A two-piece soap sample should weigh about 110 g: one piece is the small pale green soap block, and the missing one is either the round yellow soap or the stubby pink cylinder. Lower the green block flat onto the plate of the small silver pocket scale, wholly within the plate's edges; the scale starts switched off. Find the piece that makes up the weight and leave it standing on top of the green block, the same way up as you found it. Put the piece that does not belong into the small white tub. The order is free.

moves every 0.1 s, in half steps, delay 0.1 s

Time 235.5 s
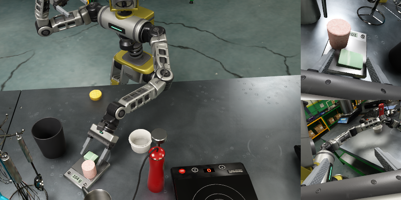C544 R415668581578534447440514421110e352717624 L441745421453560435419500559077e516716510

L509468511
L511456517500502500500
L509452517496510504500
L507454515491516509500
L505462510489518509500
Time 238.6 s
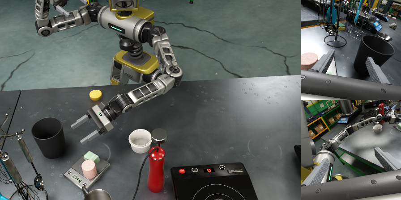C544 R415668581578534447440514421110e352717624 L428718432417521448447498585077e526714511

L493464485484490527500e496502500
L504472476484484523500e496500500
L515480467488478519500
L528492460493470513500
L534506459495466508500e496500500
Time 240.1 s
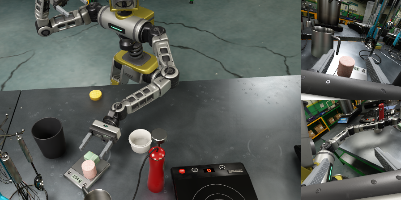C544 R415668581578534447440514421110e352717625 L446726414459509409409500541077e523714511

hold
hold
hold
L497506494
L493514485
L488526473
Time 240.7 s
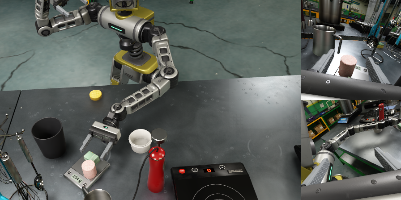C544 R415668582578534447440514421110e352717625 L446727412460510409408500540077e522714510

L485532465
L485528469
L490518479
L497510492
hold
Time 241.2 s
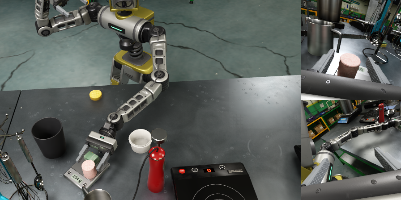C544 R415668581578534447440514421110e352717624 L443733405460510409409500540077e511718510

hold
L500498498500500500462
hold
L500500500
hold
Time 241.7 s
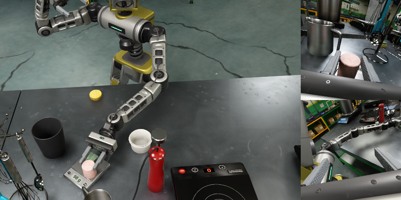C544 R415668581578534447440514421110e352717625 L442733405460510409409500540048e511719510

hold
hold
L500492500
L500484498
L497482492506498499500
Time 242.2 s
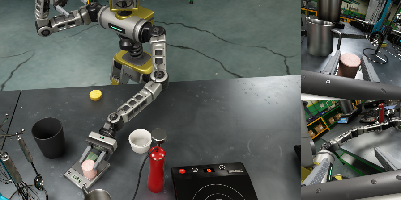C544 R415668581578534447440514421110e352717624 L443732405460510409409500540048e511718510

L495486486512496495500
L496490480517494491500
L496494478519492492500
L498494482514494495500
L497496490508496497500
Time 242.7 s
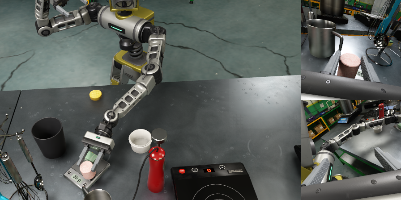C544 R415668581578534447440514421110e352717624 L442730400465523409407500536048e503709509

L501500494504498498500
hold
hold
hold
L498508496
L497516492
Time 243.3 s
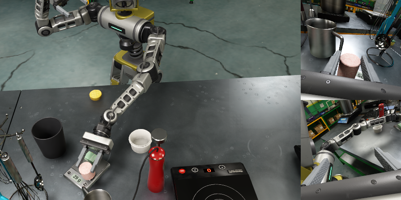C544 R415668581578534447440514421110e352717625 L442729399466526410406500535048e497708510

L495518491
L498516496
L500514498
L500514498
hold
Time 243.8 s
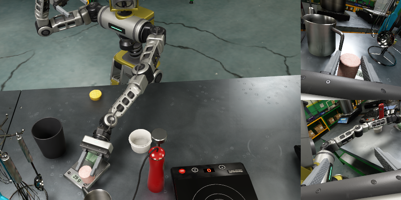C544 R415668581578534447440514421110e352717625 L441733398466526410406500535048e492711511

hold
hold
L500500502
L502490504
L503472510
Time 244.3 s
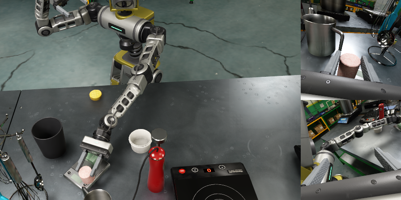C544 R415668581578534447440514421110e352717625 L441733398466526410406500535048e492711511

L505458516
L502460526494502499500
L499472538488504497500
L497482552482508496500
L496484564480510498500
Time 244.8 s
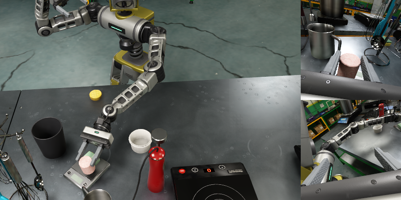C544 R415668581578534447440514421110e352717624 L441725407464520409407505537048e510706509

L494490566478510498500
L495496560480508496500
L496508546486506497500
L501518532492502499500
L502520518
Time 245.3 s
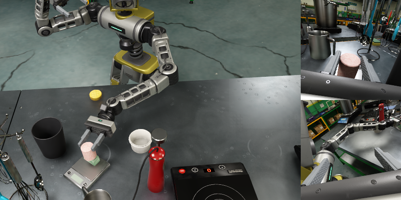C544 R415668581578534447440514421110e352717624 L441725421459507409410512541048e523710510

L501518508
L500512502
L500508500
L498504500
L498504500500502498524
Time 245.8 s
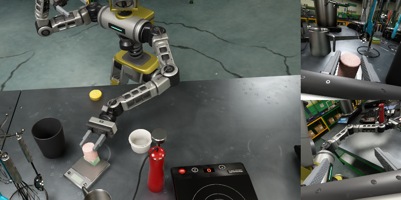C544 R415668581578534447440514421110e352717624 L441728422459507409410512541048e523712510

L500504500
L502502500500500500500
hold
hold
hold
L503496506
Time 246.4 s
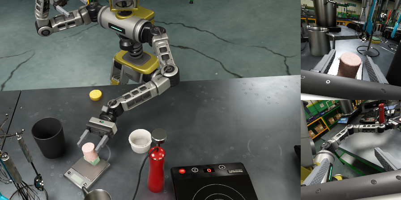C544 R415668581578534447440514421110e352717625 L441728422459507409410512542072e523712510

L507490517
L513480531
L516474544500500500523e537480507
L510476543498506502500e537482509
L499484538498512502500e529492509
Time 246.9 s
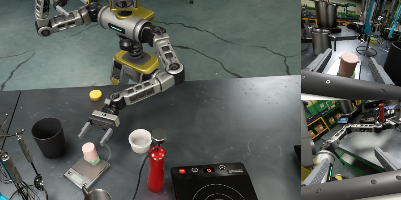C544 R415668581578534447440514421110e352717624 L444724429458507409410512542095e529709512

L485494535500520504500
L471498538502528504500
L466500539502532504500
L466500539502532504500
L475502534502526502500
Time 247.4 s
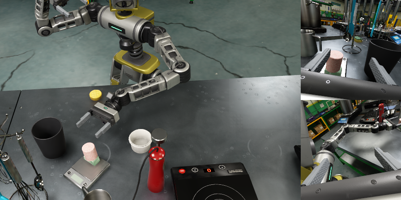C544 R415668582578534447440514421110e352717625 L437722440437505423423509564095e536709514

L479500528502522502500
L479498530502520502500
L479500534502522504500
L478498544504528504500
L475498556506534505500
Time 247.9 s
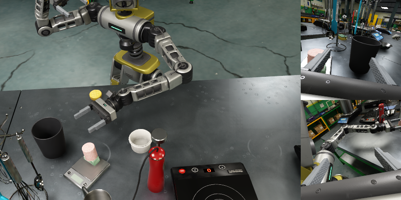C544 R415668582578534447440514421110e352717625 L432722448423505436436506577095e538711515

L476496564504536502500
L480496568504536502500
L483496573506536503500
L485496575506536503500
L491496578506536501500
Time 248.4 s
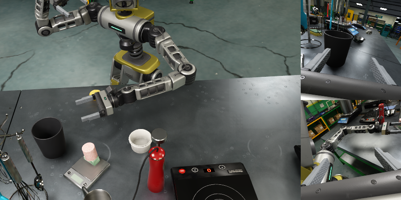C544 R415668581578534447440514421110e352717625 L426721467407505465465500594095e542714517

L495498582506536499500
L498498586506536499500
L502498587506536497500
L508504591505536492500
L514506594505536488500
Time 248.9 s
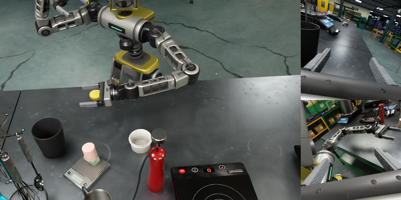C544 R415668581578534447440514421110e352717625 L426721489400508498497495600095e546716519

L518514592503534484500
L522522588502530478500
L527532579500524474500
L532538569499520470500
L531544555495512465500
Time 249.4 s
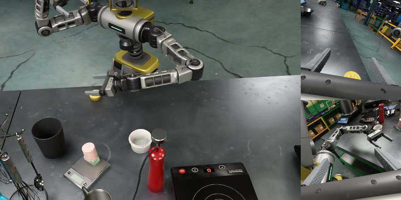C544 R415668582578534447440514421110e352717625 L433728514408529526524490597095e552711522

L531544537491502465500
L526538518487494469500
L524532504484488472500
L517522493486484479500
L509512489487482485500
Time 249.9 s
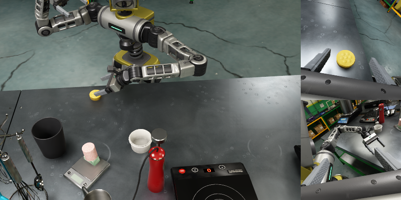C544 R415668581578534447440514421110e352717625 L439737519418554517517495598095e555707524

L505506490491486491500
L505504494495492493500
hold
hold
hold
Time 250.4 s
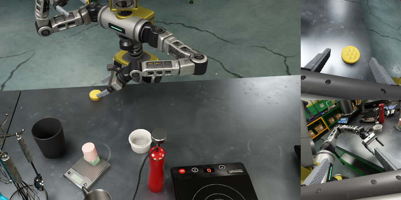C544 R415668581578534447440514421110e352717625 L440738518420560507509500600095e556706525

L494504501500500500492
L490512503
L482522504e483496488
L473530506
L469534505
L471534505
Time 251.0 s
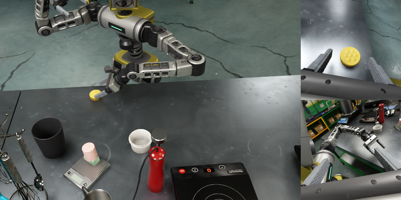C544 R415668582578534447440514421110e352717625 L436743519420560507509500600087e550706521

L478526504
L486516503
hold
hold
hold
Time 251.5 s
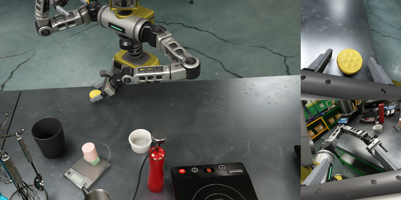C544 R415668581578534447440514421110e352717625 L432748519420560507508500600087e547707519

L500500500500500500465
hold
hold
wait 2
L500500500498500500493
L500500500498500500504
